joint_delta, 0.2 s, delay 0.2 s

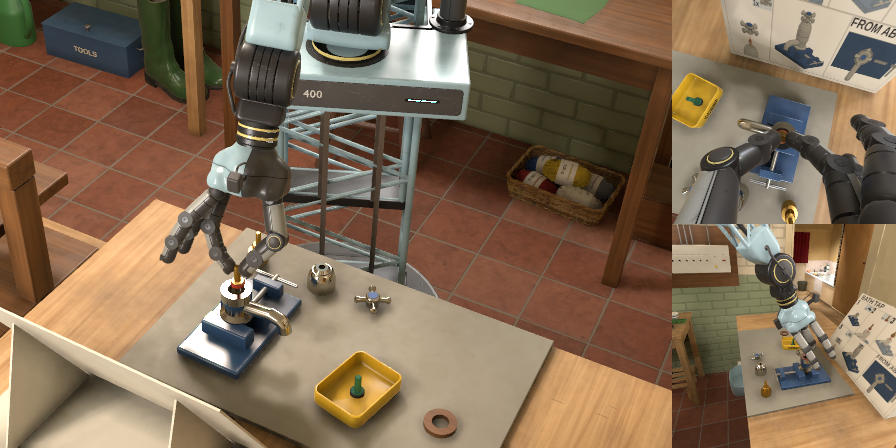R joints 8 19 -3 122 -5 15 97, 689 -129 152, 41 -12 -91, -22 -98 3, 4, tips 0 -16 175, 30 95 176, 0 11 178, -30 95 176. Torso joints 523. Base. Camera 1825 45 1144, -78 -2 -63, -6 100 4

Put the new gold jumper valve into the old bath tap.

R501504500500501496498496t500511495i500500500m500481491r500501500 B500500500
